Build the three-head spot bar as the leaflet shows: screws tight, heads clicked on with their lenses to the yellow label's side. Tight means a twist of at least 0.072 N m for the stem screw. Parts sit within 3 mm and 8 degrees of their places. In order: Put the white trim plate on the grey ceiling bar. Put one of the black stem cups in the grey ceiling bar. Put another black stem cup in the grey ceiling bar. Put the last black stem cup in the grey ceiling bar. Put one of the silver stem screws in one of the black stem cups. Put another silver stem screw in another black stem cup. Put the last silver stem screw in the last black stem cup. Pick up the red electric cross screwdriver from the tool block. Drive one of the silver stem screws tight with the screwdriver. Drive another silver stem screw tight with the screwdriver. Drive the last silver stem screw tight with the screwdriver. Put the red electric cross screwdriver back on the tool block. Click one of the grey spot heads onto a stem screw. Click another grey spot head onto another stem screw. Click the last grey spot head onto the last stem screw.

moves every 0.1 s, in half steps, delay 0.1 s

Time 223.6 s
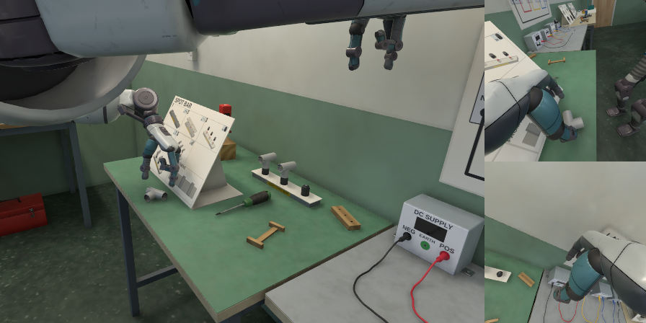C521 R566509429500600500591500541052t521509653i522607655m509554593e573476308 L433608475483592465411501545054t521493653i521391654m509446593e319544469

L496526506493506505500
L500510500e511496506
L500500500501500502500e502492506
hold
L500504500
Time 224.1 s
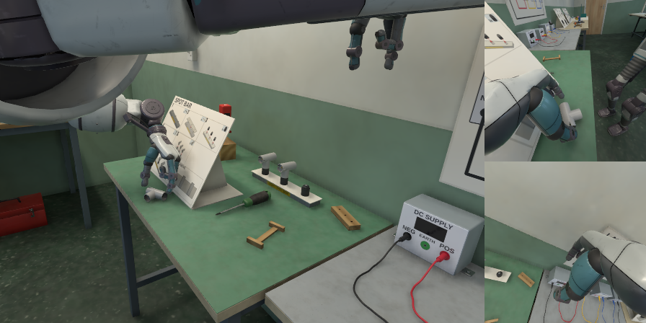C521 R566509429500600500591500541052t521509653i522607655m509554593e573476308 L432612476479590461412501548054t521493653i521391654m509446593e322545469

L501512502
L498524501
L497528499
L500522500
L500512500
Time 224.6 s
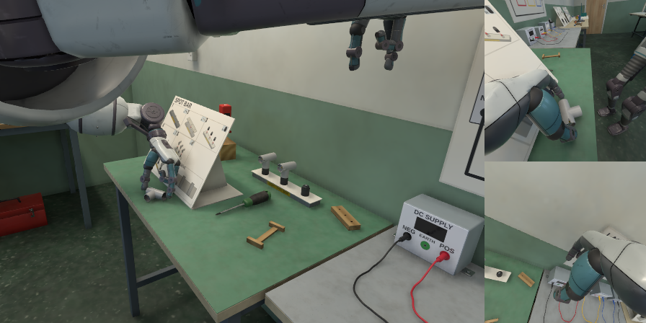C521 R566509429500600500591500541052t521509653i522607655m509554593e573476308 L432617476479590461412501548054t521493653i521391654m509446593e322547469

hold
L500500500
Lt500497500i500503500
Lt500493500i500507500
Lt500490500i500510500
Lt500489500i500511500
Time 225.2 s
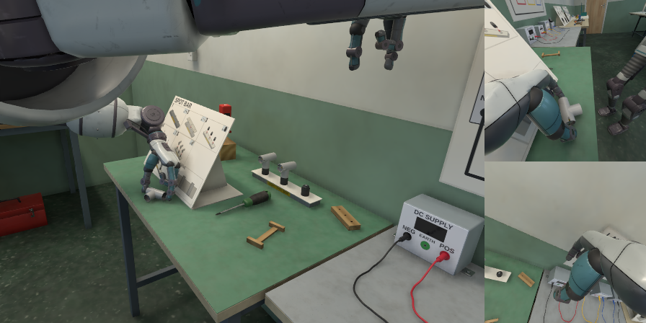C521 R566509429500600500591500541052t521509653i522607655m509554593e573476308 L432618476479590461412500548047t521488653i521395654m509446593e322547469

Lt500489500i500511500
Lt500496500i500506500
Lt501495500i501507500m500500499
Lt501483498i502517498m500500496
Lt502472494i504527494
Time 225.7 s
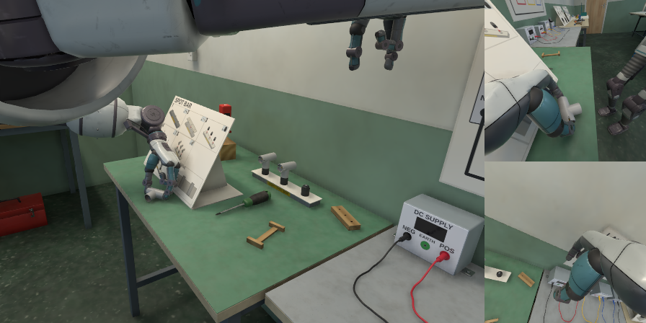C521 R566509429500600500591500541052t521509653i522607655m509554593e573476308 L432618476479590461412500548034t521480653i522406654m509446592e322547469

Lt502471494m500500496
Lt502468493i504529493m500500496
Lt502469493m500500496
Lt502470494i504528494m500500496
Lt502471494i504527494m500500496
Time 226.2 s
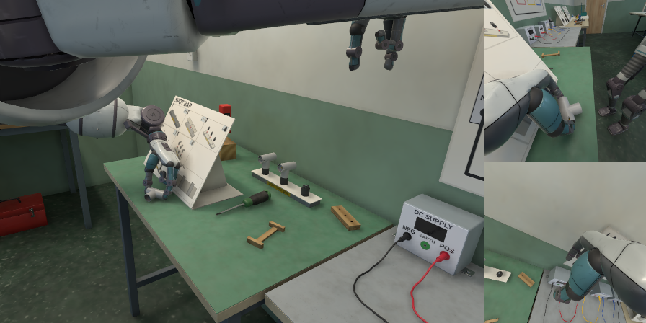C521 R566509429500600500591500541052t521509653i522607655m509554593e573476308 L432618476479590461412500548032t521478653i522408654m509445585e322547469

Lt502473494i504526494m500500496
L500496500t502475495i504524495m500500496
L500480500i503523495
L502460499502498499500t502476495m500499498
L506448493507494497500t501477496
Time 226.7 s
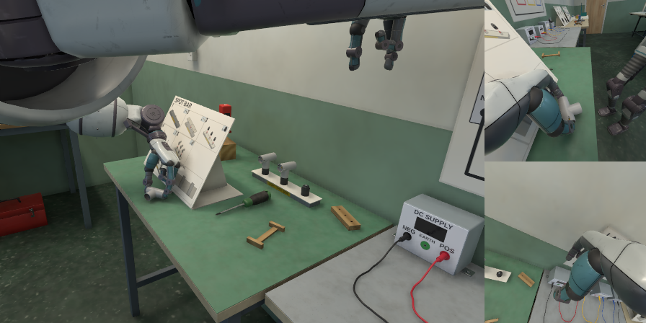C521 R566509429500600500591500541052t521509653i522607655m509554593e573476308 L432615476479590461412500548032t522478653i522407654m509445580e321546469

L511446486514490496500i503522496m500499499
L527444473521486493500
L543444459527484492500e473470503
L556452449532484493500
L569458448532484493500
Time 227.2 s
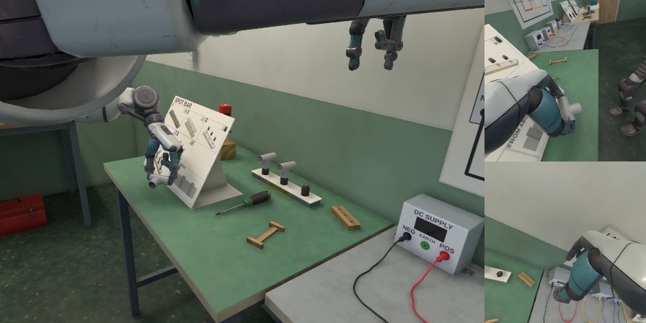C521 R566509429500600500591500541052t521509653i522607655m509554593e573476308 L439601470487596477407496538032t522479653i522407654m509444579e315539470

L577468447531482495500
L581472451531482497500
L586478458533482496500
L587482464533482496500
L591484473532482499500
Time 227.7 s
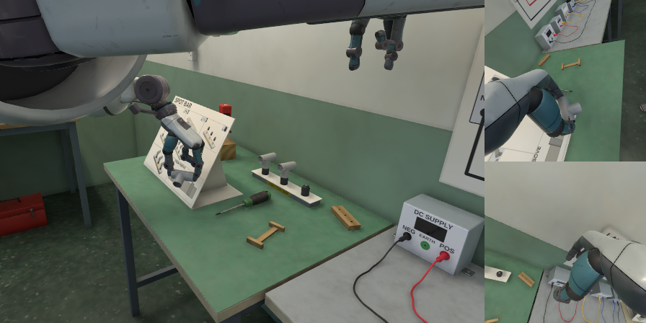C521 R566509429500600500591500541052t521509653i522607655m509554593e573476308 L461593459491600504402490520032t522479653i522407654m509444579e330544473

L593486483533482501500
L594490492533480501500
L596492500533480501500
L599492507531480502500e626514500
L600494513531480502500e629506496
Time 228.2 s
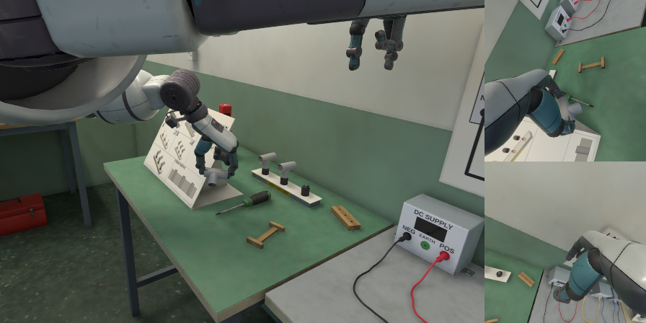C521 R566509429500600500591500541052t521509653i522607655m509554593e573476308 L485590458487595530401487499032t522479653i522407654m509444579e362550475

L600494520533478501500e630502489
L601496521532478503500e630500483
L603494525532478503500e631492476
L605496526532478503500e630486472
L606496528532478503500e627482466
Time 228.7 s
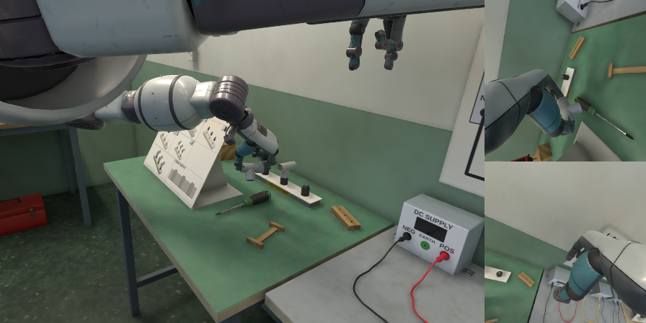C521 R566509429500600500591500541052t521509653i522607655m509554593e573476308 L511588464476583550404488475032t522479653i522407654m509444579e396549470

L604496529532480503500e626478458
L604496529532480503500e624474450
L602500530532480503500e623472442
L597510528531480506500e621476432
L590514526531480506500e618476420
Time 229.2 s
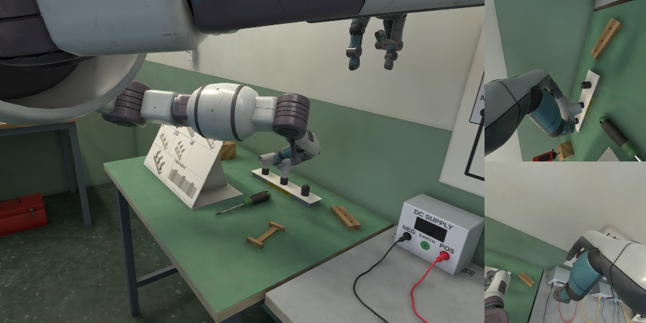C521 R566509429500600500591500541052t521509653i522607655m509554593e573476308 L538587473461566564412494453032t522479653i522407654m509444579e429542456

L576526519529482507500
L559534516526484509500
L534538509519488509500
L516534506514492507500
L503522503508496503500
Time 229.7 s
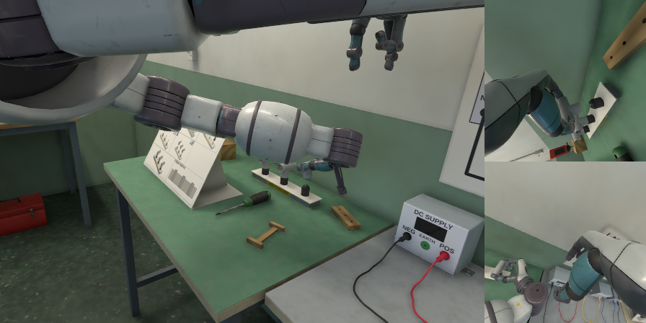C521 R566509428500600500591500541052t521509653i522607655m509554593e573476308 L553593477446548569421498439032t522479653i522407654m509444579e452540435

L498510501
hold
hold
hold
hold
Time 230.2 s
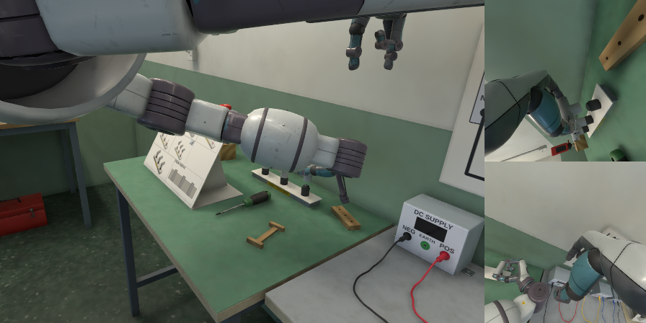C521 R566509429500600500591500541052t521509653i522607655m509554593e573476308 L553595478445546570421499438032t522479653i522407654m509444579e452540434

L498508501501498502500
L497516499502496504500
L498518496
L499514498
L498510501
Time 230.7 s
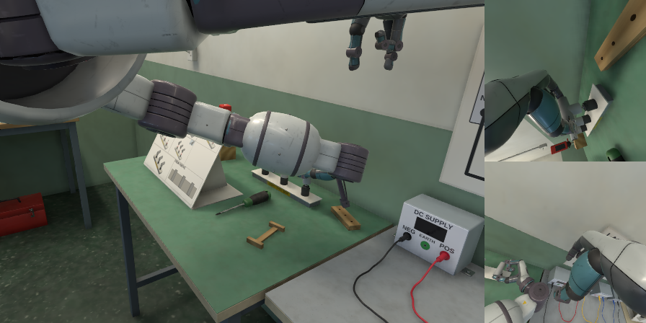C521 R566509429500600500591500541052t521509653i522607655m509554593e573476308 L553598477443544569423498437032t522479653i522407654m509444579e454541431

L500510500
L500510500
L500510500
L500510500
L500514500t502478496i503521496
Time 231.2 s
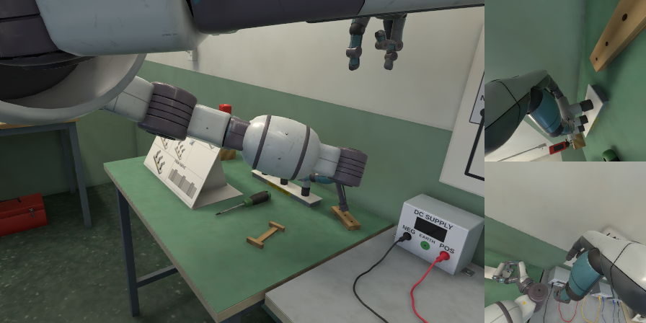C521 R566509429500600500591500541052t521509653i522607655m509554593e573476308 L553600477443544569423498437032t520479653i522407654m509444579e454542429

L500516500
L500518500t504478496
L500518500
L498520501498500501500
L498516501t508478496
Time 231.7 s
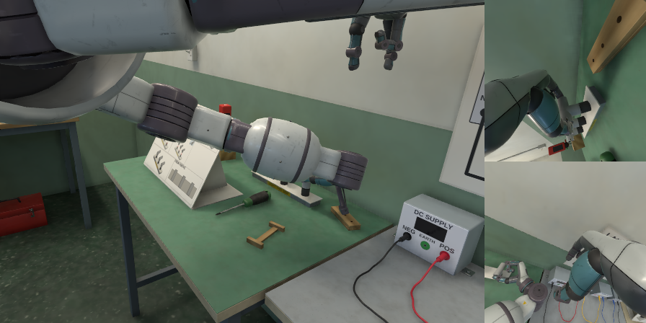C521 R566509428500600500591500541052t521509653i522607655m509554593e573476308 L553602477443544569423499437032t516478653i522407654m509444579e455542427

Lt506479496
hold
hold
L498504501
L498496501t505483498i502518497
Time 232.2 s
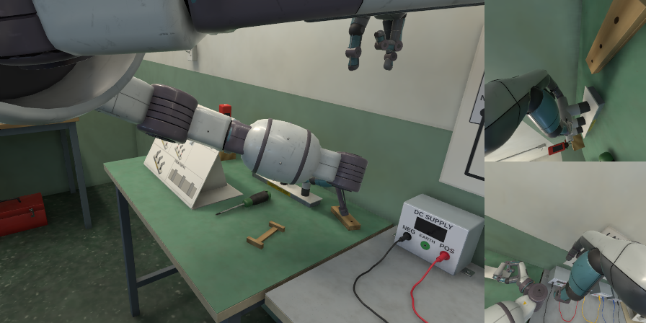C521 R566509428500600500591500541052t521509653i522607655m509554593e573476308 L553602477443544569423499437032t516477652i521406654m509444579e455543428

Lt502494500i501506500
L498498501t499500500i500499500
Lt498500499
Li500498500
Lt499500499
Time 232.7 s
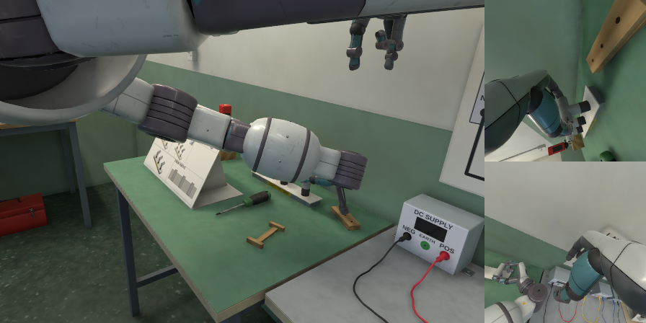C521 R566509428500600500591500541052t521509653i522607655m509554593e573476308 L553602477443544569423498437035t516480652i522405654m509444579e454543429

Lt499502500i499497500
Lt501507500i499492500m500501504
Lt504512501i500487500m500500507
Li500485500m500500507
Lt503506501i500493500m500500508
Lt502501500i500500501m500501506
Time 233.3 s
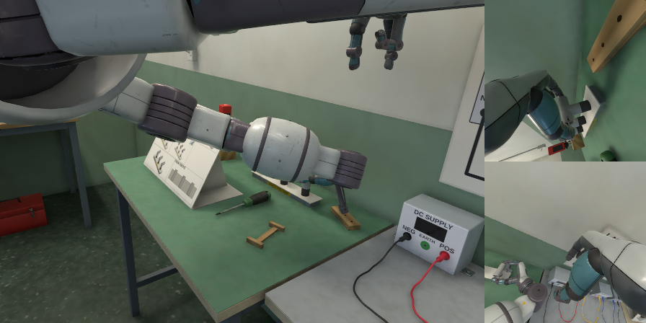C521 R566509429500600500591500541052t521509653i522607655m509554593e573476308 L553602477443544569423498437053t519491653i521390654m509445586e454543429

Li500503500m500501506
Li500503500
hold
hold
L507482491
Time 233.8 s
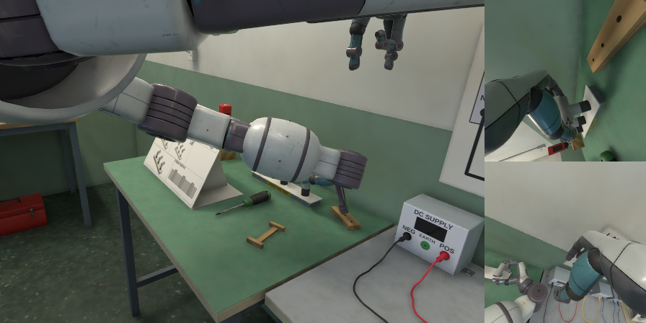C521 R566509429500600500591500541052t521509653i522607655m509554593e573476308 L553602477443544569423498437051t521491653i521393655m509446593e454543429

L513462484
L496450491491502493500e478482549
L466454506483502486500e439494594
L434454524476502480500e403504619
L416454528473502479500e390490624
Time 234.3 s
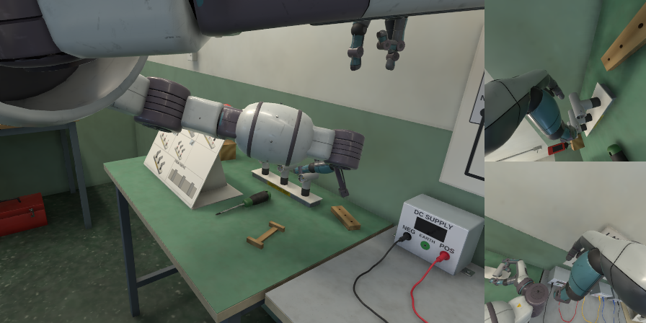C521 R566509428500600500591500541052t521509653i522607655m509554593e573476308 L548591476449557565421499439051t521491653i521393655m509446593e443541445

L417440514471500478500e402458615
L429434487469496479500e418460588
L437436481470494480500e426484561
L439450494470494482500e426504545
L454462509478494485500e440506533
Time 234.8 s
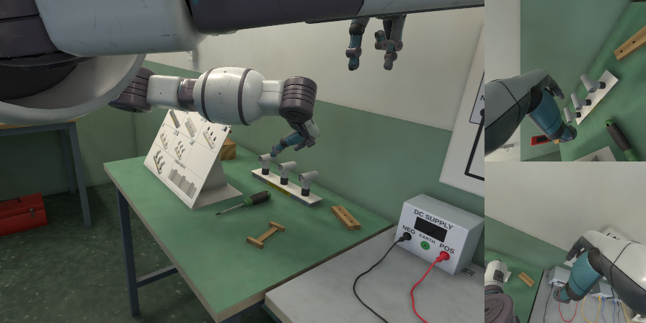C521 R566509428500600500591500541052t521509653i522607655m509554593e573476308 L530576475463580547421499439051t521491653i521393655m509446593e419535467

L471482513484496489500
L485498506
L497496503497498499500
hold
hold
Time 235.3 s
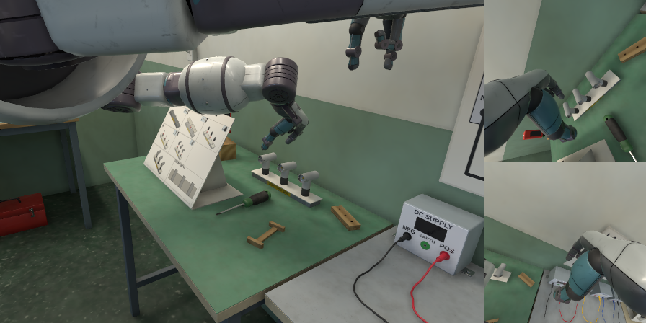C521 R566509429500600500591500541052t521509653i522607655m509554593e573476308 L526574477466585541422499437051t521491653i521393655m509446593e413536470

hold
hold
hold
hold
hold
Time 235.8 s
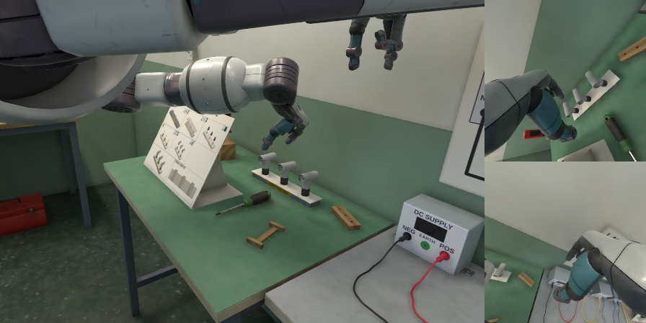C521 R566509429500600500591500541052t521509653i522607655m509554593e573476308 L526574477466585541422499437051t521491653i521393655m509446593e413536470

hold
hold
hold
hold
hold
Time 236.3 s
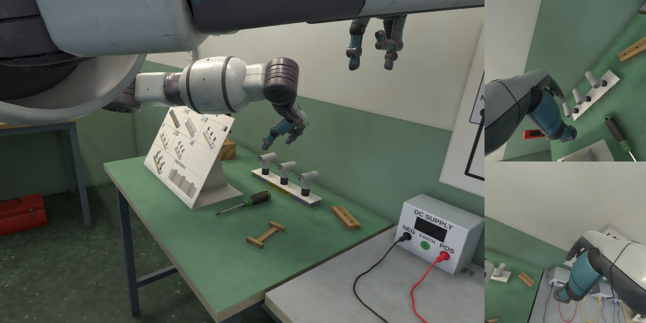C521 R566509429500600500591500541052t521509653i522607655m509554593e573476308 L526574477466585541422499437051t521491653i521393655m509446593e413536470

hold
hold
hold
hold
hold
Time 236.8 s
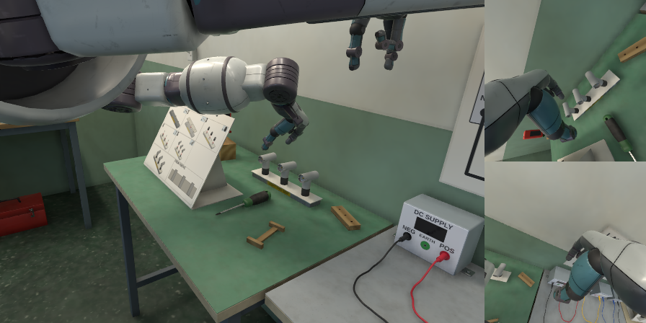C521 R566509429500600500591500541052t521509653i522607655m509554593e573476308 L526574477466585541422499437051t521491653i521393655m509446593e413536470

done
